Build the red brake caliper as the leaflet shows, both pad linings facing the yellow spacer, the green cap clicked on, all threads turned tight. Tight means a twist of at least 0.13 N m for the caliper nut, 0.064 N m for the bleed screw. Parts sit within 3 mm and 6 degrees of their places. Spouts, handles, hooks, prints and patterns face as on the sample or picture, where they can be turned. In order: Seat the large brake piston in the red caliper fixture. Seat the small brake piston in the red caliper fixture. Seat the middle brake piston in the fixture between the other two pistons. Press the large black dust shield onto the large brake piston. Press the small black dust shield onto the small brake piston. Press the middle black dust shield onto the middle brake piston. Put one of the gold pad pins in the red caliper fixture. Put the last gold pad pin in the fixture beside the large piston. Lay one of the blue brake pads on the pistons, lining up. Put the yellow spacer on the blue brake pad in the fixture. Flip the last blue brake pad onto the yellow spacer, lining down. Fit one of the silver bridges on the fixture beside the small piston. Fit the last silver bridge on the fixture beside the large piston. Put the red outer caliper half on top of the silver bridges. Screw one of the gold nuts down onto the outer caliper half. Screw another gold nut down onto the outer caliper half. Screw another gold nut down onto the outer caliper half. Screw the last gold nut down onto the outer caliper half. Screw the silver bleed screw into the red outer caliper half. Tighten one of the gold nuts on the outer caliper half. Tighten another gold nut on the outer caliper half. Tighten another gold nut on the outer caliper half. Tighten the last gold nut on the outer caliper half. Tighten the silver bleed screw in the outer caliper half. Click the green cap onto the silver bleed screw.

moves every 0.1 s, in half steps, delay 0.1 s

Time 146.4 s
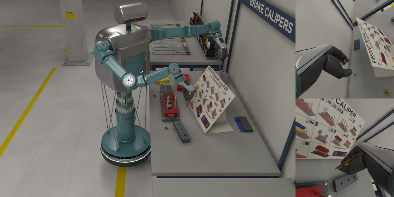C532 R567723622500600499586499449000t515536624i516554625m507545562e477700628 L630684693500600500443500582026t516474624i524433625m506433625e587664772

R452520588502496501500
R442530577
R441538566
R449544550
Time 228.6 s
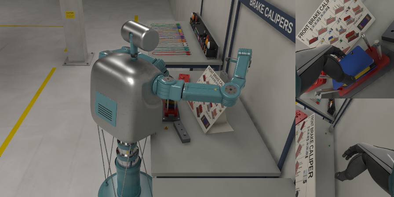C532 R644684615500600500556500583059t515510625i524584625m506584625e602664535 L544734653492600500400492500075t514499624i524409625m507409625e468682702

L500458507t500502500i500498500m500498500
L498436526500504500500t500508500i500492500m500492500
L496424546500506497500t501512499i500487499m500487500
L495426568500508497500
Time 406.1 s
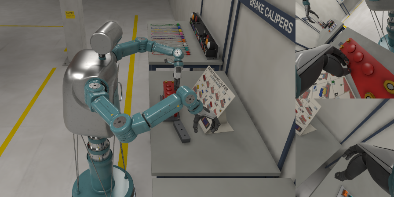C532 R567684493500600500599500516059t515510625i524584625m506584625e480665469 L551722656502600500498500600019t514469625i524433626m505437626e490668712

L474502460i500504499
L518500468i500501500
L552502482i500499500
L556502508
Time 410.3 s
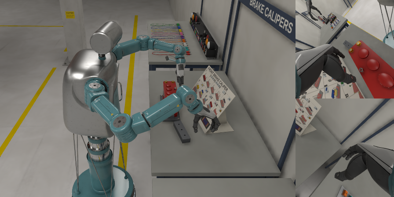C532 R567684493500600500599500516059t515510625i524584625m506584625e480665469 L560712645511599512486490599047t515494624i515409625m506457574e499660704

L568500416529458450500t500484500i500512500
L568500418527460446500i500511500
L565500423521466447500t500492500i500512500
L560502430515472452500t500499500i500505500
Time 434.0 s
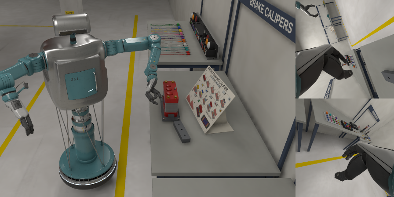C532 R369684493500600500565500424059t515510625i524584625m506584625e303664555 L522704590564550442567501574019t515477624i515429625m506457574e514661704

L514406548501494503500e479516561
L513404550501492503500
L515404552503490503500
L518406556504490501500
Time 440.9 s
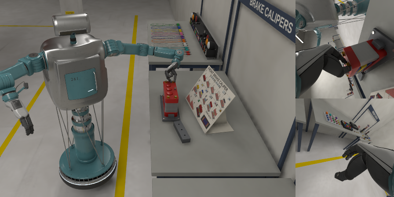C532 R369684493500600500565500424059t515510625i524584625m506584625e303664555 L549723680524554420596500529002t517465623i516440626m507455563e494686733

hold
L498500499t501473488i507534482
Lt500490497i502512496
Lt500501500i500499500
Lt500501500i500499500
Lt500501500i500498500
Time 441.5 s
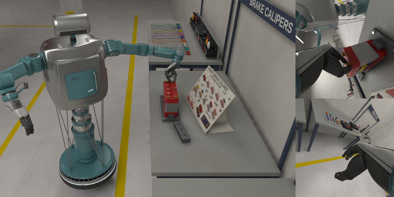C532 R369684493500600500565500424059t515510625i524584625m506584625e303664555 L549723680524554419596499528004t517466623i515439626m507455563e494686733

Lt500501500i500498500
Lt500505500i500494499m500500502
L501498498t499510500i500492499m500500504
L501486498t498511501m500501504
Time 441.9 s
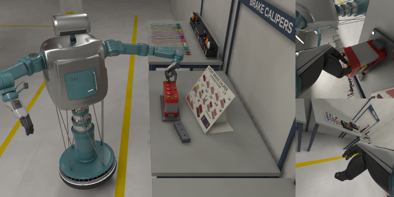C532 R369684493500600500565500424059t515510625i524584625m506584625e303664555 L549723679524554419596500528012t517472623i515433625m507455565e494686733

L500476500t499506501m500501508
L500480500t499501501m500501507
L500492500
hold
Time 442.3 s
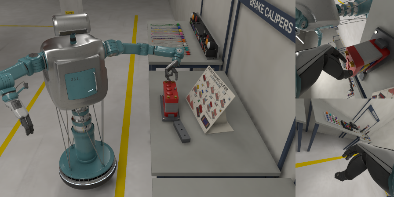C532 R369684493500600500565500424059t515510625i524584625m506584625e303664555 L549720679524554419596500528019t516477624i515429625m507457573e494685733

Lm500500501
hold
L500492500
L500480500
L500462500
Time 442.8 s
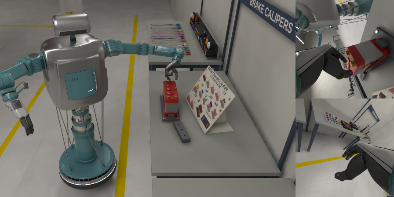C532 R369684493500600500565500424059t515510625i524584625m506584625e303664555 L549718679524554419596500528019t515477624i515429625m507457574e494685734

L500446500
L500436500
L498432499
L500440500
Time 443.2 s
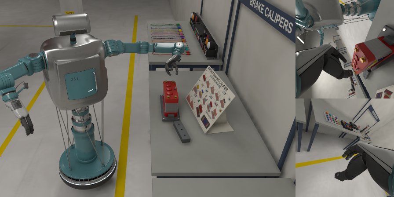C532 R369684493500600500565500424059t515510625i524584625m506584625e303664555 L549705680524554419596499528019t515477624i515429625m507457574e494682734

L500454500
L500470500
hold
hold
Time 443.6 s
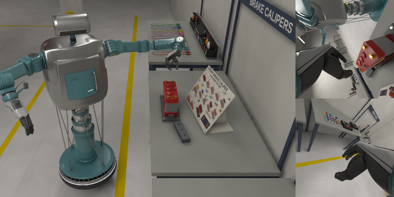C532 R369684493500600500565500424059t515510625i524584625m506584625e303664555 L549698680524554419596500528019t515477624i515429625m507457574e495680734

L500500500
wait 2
L501500498502500501500
L503498497507498503500
L507496494512494507500
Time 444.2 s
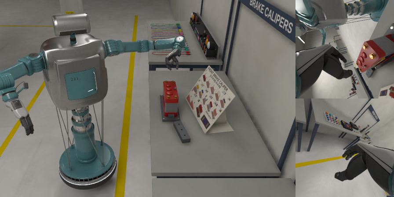C532 R369684493500600500565500424059t515510625i524584625m506584625e303664555 L549698679523555420596500528019t515477624i515429625m507457574e495680734

L508492490518490509500
L512490485522486510500
L514486480527484512500
L515484476533480515500
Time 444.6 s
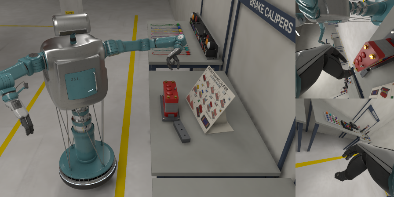C532 R369684493500600500565500424059t515510625i524584625m506584625e303664555 L552697677525569433593502537019t515477624i515429625m507457574e498676732

L518480470535474515500
L520478465537468516500
L518474458537464516500
L515474448537460514500
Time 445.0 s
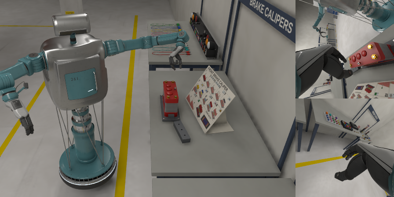C532 R369684493500600500565500424059t515510625i524584625m506584625e303664555 L555693672528585456584501554019t515477624i515429625m507457574e502671728

L514472439536456513500
L511472431532452512500
L508472422529450509500
L502474415525448507500
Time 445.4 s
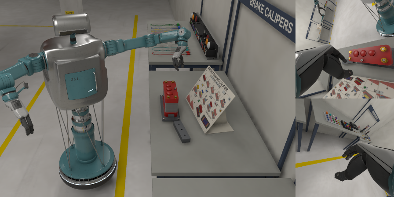C532 R369684493500600500565500424059t515510625i524584625m506584625e303664555 L558688660528595488563491577019t515477624i515429625m507457574e508664720

L496476407519446507500
L492480401512446507500
Re500498500 L487482397507448505500e520488441
L480484394500450504500e520494441
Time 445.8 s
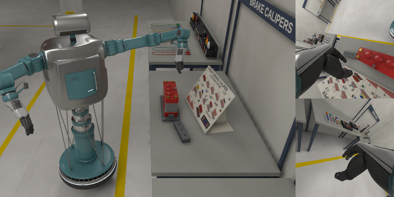C532 R369684493500600500565500424059t515510625i524584625m506584625e303664555 L556683638523597512527482595019t515477624i515429625m507457574e514658704

L475490395496452505500e515496442
Re500500500 L470488397492456505500e510498444
L467492400488458508500e508502445
L465494406486462510500e506502449
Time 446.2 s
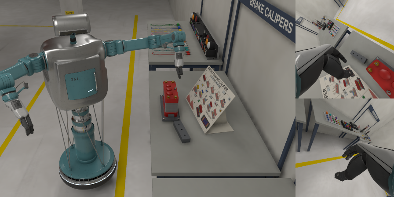C532 R369684493500600500565500424059t515510625i524584625m506584625e303664555 L550680616514598514495486599019t515477624i515429625m507457574e516657692

L464496414486466510500e504504456
L465496423486472510500e502506460
L468496432486476508500e501512462
L472496443486480508500
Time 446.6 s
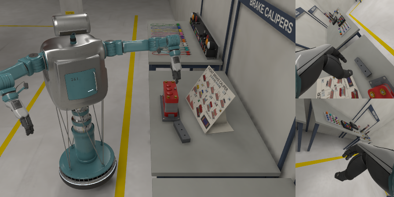C532 R369684493500600500565500424059t515510625i524584625m506584625e303664555 L543680599505600507475495597019t515477624i515429625m507457574e517658683

L476498455488484508500
L482498468492488505500
L487500478494492504500
hold
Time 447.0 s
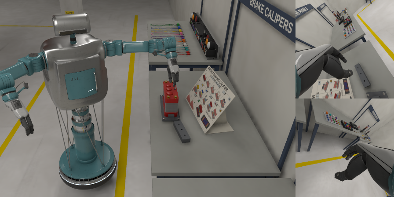C532 R369684493500600500565500424059t515510625i524584625m506584625e303664555 L538679591500600500466500594019t515477624i515429625m507457574e517659679

L499500497
hold
hold
L500494511
L504492525499502497500
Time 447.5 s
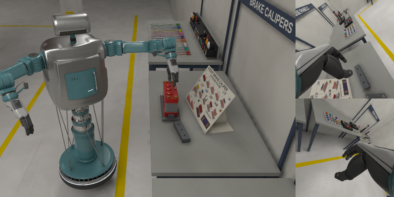C532 R369684493500600500565500424059t515510625i524584625m506584625e303664555 L538679591500600500466500594019t515477624i515429625m507457574e517659679

L508506548495510496500
L513524569490522492500
L515540587484538485500
L515550597481550478500
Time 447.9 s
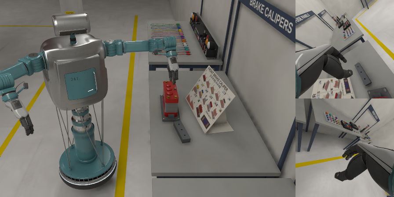C532 R369684493500600500565500424059t515510625i524584625m506584625e303664555 L540682602504600495476506597019t515477624i515429625m507457574e517661689

L515554604480556473500
L515554604482558470500
L515556602483558466500
L517556603484556464500
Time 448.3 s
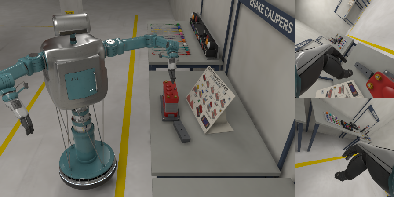C532 R369684493500600500565500424059t515510625i524584625m506584625e303664555 L544694625521594474524521595019t515477624i515429625m507457574e507662721

L517556603487554461500
L515556602490552458500e465504549
L514554595492548459500
L514550588494540464500
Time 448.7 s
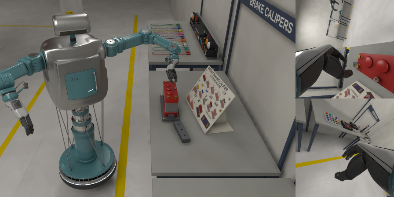C532 R369684493500600500565500424059t515510625i524584625m506584625e303664555 L548705646534583456561516577019t515477624i515429625m507457574e499661732

L511540573498526476500
L510530553499514487500
L507516528500506494500
hold
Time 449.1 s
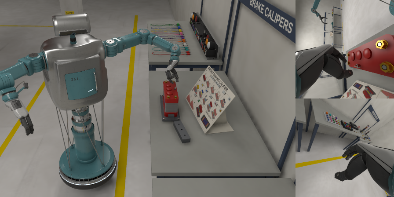C532 R369684493500600500565500424059t515510625i524584625m506584625e303664555 L550712658538578450572509568019t515477624i515429625m507457574e495662736

L500500500
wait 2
B497502500
B489506500
B478513500
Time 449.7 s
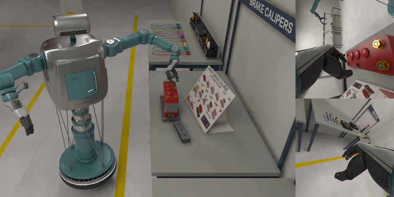C532 R369685494500600500565500424059t515510625i524584625m506584625e303664557 L550712658538578451572508568019t515477624i515429625m507457574e496662738

B466519500
B457524501
B451528501
B447530500
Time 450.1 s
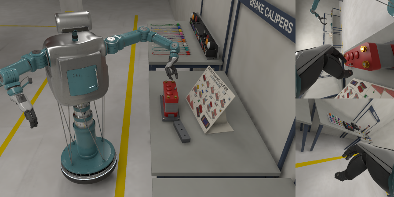C532 R369684512500600500565500424059t515510625i524584625m506584625e303664577 L550712677538578451572508569019t515477624i515429625m507457574e495662759

B447530500
B449529500
B454526500
B461522500
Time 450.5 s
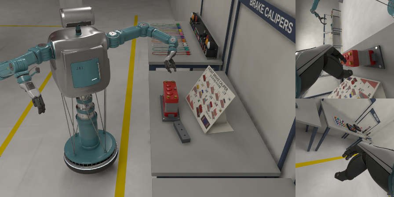C532 R369684536500600500565500424059t515510625i524584625m506584625e303664597 L550712701538578451572508569019t515477624i515429625m507457574e495662779

B470516501
B481510501
hold
hold
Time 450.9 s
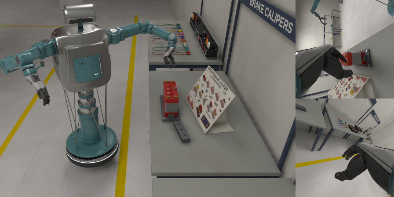C532 R368684553500600500565500424059t515510625i524584625m506584625e303664614 L549712718538578451572508569019t515477624i515429625m507457574e494662795

hold
hold
hold
hold
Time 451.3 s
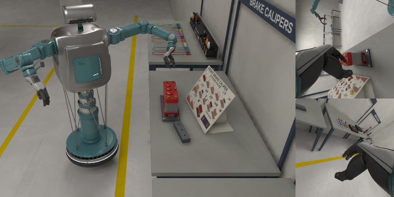C532 R369684551500600500565500424059t515510625i524584625m506584625e303664613 L549712716538578451572508569019t515477624i515429625m507457574e494662795

hold
L500486500
L500470500
L500454500
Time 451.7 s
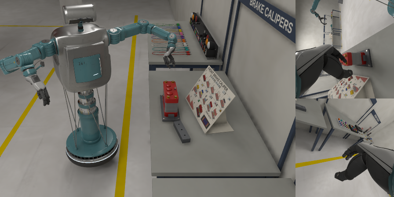C532 R369684551500600500565500424059t515510625i524584625m506584625e303664613 L549711716538578451572508569019t515477624i515429625m507457574e494662795

L500446500
L500450500
L500460500
L500478500
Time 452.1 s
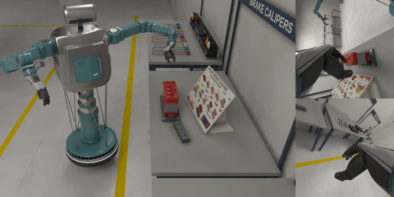C532 R369684552500600500565500424059t515510625i524584625m506584625e303664613 L549700717538578451572508569019t515477624i515429625m507457574e494661795

hold
hold
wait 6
L500504496504500501500
L497508490508502501500
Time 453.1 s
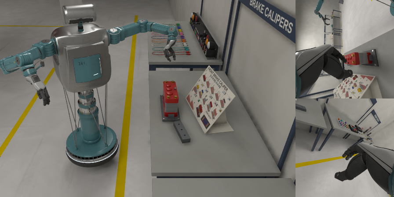C532 R369684552500600500565500424059t515510625i524584625m506584625e303664613 L549698717538578451572508569019t515477624i515429625m507457574e494661795

L497514486515502501500
L499520480520502503500e524506475
L500522477526500504500e529510468
L502524471532498501500e531508463
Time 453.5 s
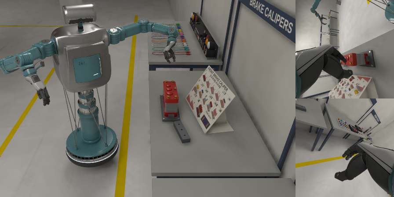C532 R369684552500600500565500424059t515510625i524584625m506584625e303664613 L549702714536584460573501568019t515477624i515429625m507457574e498661791

L506526468536496496500e533506457
L511524466539492493500e539508448
L517520461542486490500
L523516457542480486500
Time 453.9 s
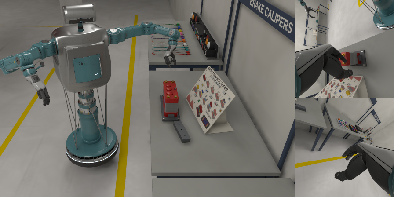C532 R369684552500600500565500424059t515510625i524584625m506584625e303664613 L551707708539591485570481569019t515477624i515429625m507457574e506663780

L526512454541474481500
L530506449538466474500
L532498444534460468500
L530490439528456461500
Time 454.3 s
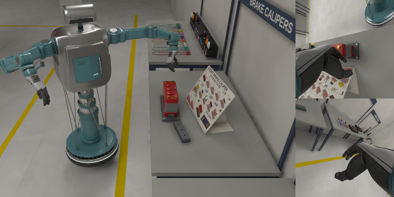C532 R369684552500600500565500424059t515510625i524584625m506584625e303664613 L557709699552583521550451572019t515477624i515429625m507457574e513665763

L524484432519454456500e519512411
L517476427510452452500e513516409
L510470423499450451500e506522404
L501464419489452449500e500516410
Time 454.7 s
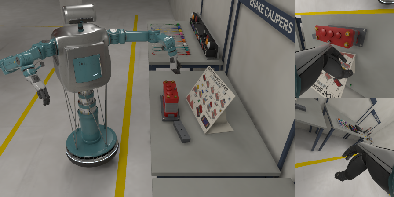C532 R369684552500600500565500424059t515510625i524584625m506584625e303664613 L562704686562561549506434575019t515477624i515429625m507457574e516668743

L492460420481456448500e495514412
L485456422475460448500e490514419
L478458423469464452500e486516424
L473458430465470457500e485514432
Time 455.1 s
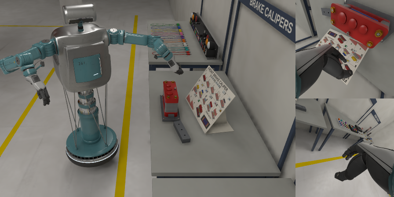C532 R369684552500600500565500424059t515510625i524584625m506584625e303664613 L560695669564546562460452578019t515477624i515429625m507457574e514671726

L470460439465474461500e483512442
L470464448468478466500e483508449
L473470458470484472500e484508458
L476476467476488478500
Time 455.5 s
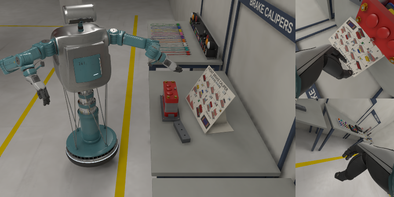C532 R369684552500600500565500424059t515510625i524584625m506584625e303664613 L554687657564545562437485576019t515477624i515429625m507457574e511673715

L483482477482492485500
L490490486489494489500
L496496494495498496500
hold
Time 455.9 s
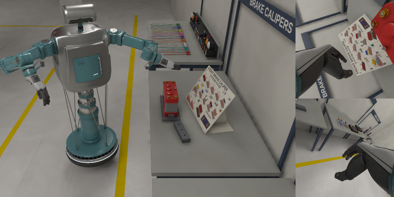C532 R369684552500600500565500424059t515510625i524584625m506584625e303664613 L551684653565545561432500573019t515477624i515429625m507457574e509673711

hold
hold
L500524500t500498500
L500552500t500499500
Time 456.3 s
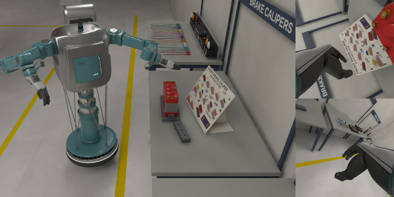C532 R369684552500600500565500424059t515510625i524584625m506584625e303664613 L551683653565546561432500573019t515477624i515429625m507457574e509673711

L500582500t500494499i500504500
L501602498t500499500i500501500
L501612498t500498500
L500610500t500493499i500506499m500500499
